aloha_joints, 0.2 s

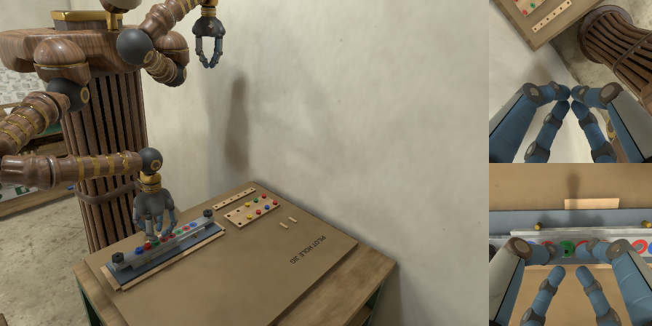R joints 60 87 -112 137 71 -78 47, 451 -226 128, 0 0 -100, 85 53 0, 31, tips 0 -26 178, 24 -1 178, 0 24 178, -24 0 179. L joints -61 107 31 135 -148 -112 -6, 288 252 622, 0 0 -100, 0 -100 0, 10, tips 0 14 179, 14 0 178, 0 -15 179, -14 0 178. Torso joints 417. Base. Camera 1169 -782 867, -49 74 -46, 82 57 4
[-1.070, 1.866, 0.539, 2.359, -2.583, -1.953, -0.100, 0.05, 0.000, 0.014, 0.179, 0.014, 0.000, 0.178, 0.000, -0.015, 0.179, -0.014, 0.000, 0.178, 1.054, 1.511, -1.952, 2.390, 1.244, -1.361, 0.819, 0.16, 0.000, -0.026, 0.178, 0.024, -0.001, 0.178, 0.000, 0.024, 0.178, -0.024, 0.000, 0.179, 0.417, 0.000, 0.000, 0.000]

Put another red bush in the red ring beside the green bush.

[-1.068, 1.866, 0.542, 2.358, -2.581, -1.953, -0.099, 0.05, 0.000, 0.014, 0.179, 0.015, 0.000, 0.179, 0.000, -0.015, 0.179, -0.015, 0.000, 0.179, 0.964, 1.489, -1.898, 2.356, 1.277, -1.403, 0.927, 0.21, 0.000, -0.031, 0.179, 0.031, 0.000, 0.179, 0.000, 0.029, 0.178, -0.030, 0.000, 0.179, 0.416, 0.000, 0.000, 0.000]
